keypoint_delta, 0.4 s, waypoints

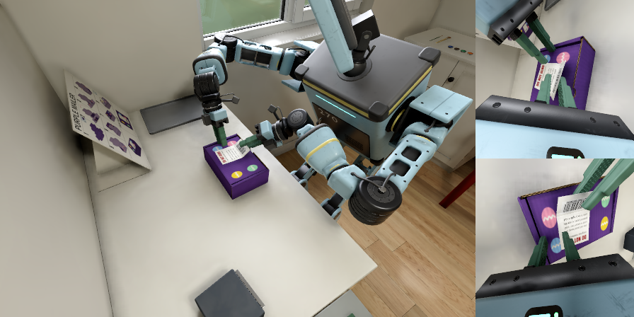R -66 603 663, 20 91 -36, 46 -42 -78, 30. L 17 595 635, -85 53 9, 53 80 30, 15. Base. Camera 1512, -1 72 69, 100 1 0

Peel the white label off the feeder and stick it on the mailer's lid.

R499502500500503504504499497 L521486502504504503502505502
